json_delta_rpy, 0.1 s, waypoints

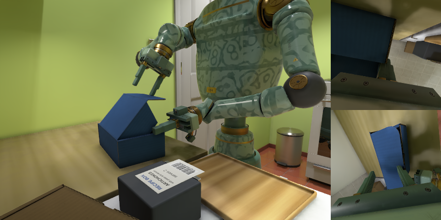R 468 25 214, 54 2 -84, -84 -2 -54, 62. L 482 140 94, 99 6 -16, -6 100 1, 0. Base. Camera 743 677 279, -47 -86 -20, -88 48 -3

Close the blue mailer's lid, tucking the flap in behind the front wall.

{"right": {"position": {"x": 0.5, "y": 0.1, "z": -0.8}, "rotation": {"roll": 0.0, "pitch": 0.1, "yaw": 0.0}}, "left": {"position": {"x": -0.5, "y": 0.5, "z": -3.6}, "rotation": {"roll": 0.1, "pitch": 0.7, "yaw": 0.0}}}
